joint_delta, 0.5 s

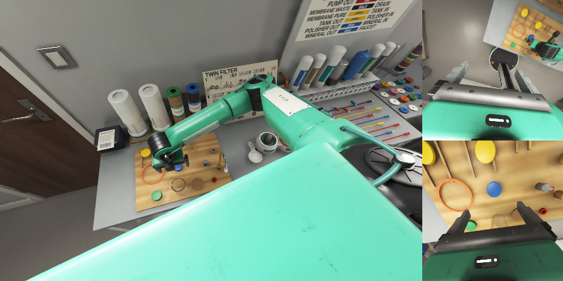R joints 69 19 -103 107 -120 80 105, 448 -6 96, 7 -3 -100, -20 -98 1, 110. L joints -10 129 33 123 132 -84 46, 404 301 548, 0 0 -100, 0 -100 0, 110. Torso joints 832. Base. Head -25 57. Camera 119 -29 750, 49 -24 -84, -43 -90 0

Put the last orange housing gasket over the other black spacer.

R500505500504499498500500 L499507505502504503504500 B518605499 E501500
